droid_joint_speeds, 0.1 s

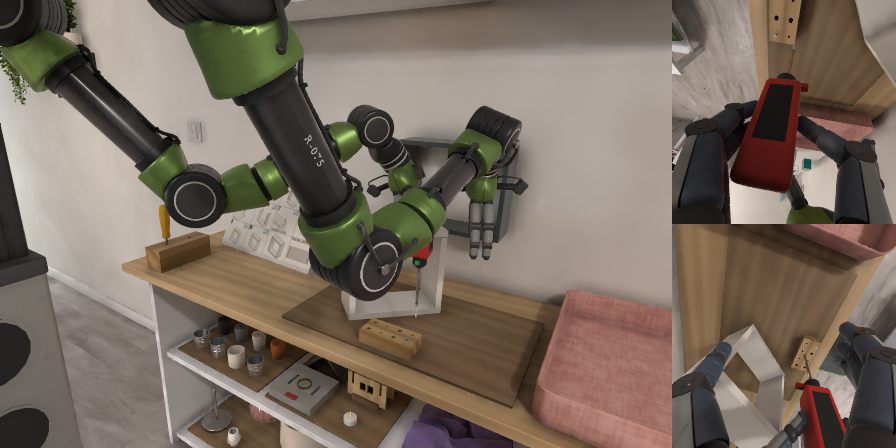R joints 17 23 100 24 -88 146, 625 -342 1028, 4 -2 -100, -92 -39 -3, 119, tips 0 -69 145, 12 67 146, -12 67 146. L joints -42 33 84 -7 -75 -127, 553 -256 1047, -9 -47 -88, 99 0 -10, 35, tips 0 19 141, 12 -33 148, -12 -32 148. Torso joints 685. Base. Camera -209 -552 1314, 79 53 -30, 56 -83 1

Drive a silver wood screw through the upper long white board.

[0.00, 0.00, 0.00, 0.00, 0.00, 0.00, 0.06, 0.000, 0.000, 0.000, 0.000, 0.000, 0.000, 0.000, 0.000, 0.000, 0.06, 0.05, 0.20, 0.05, -0.24, -0.08, 0.84, 0.000, 0.000, 0.000, 0.000, 0.000, 0.000, 0.000, 0.000, 0.000, 0.000, 0.000, 0.000, 0.00]
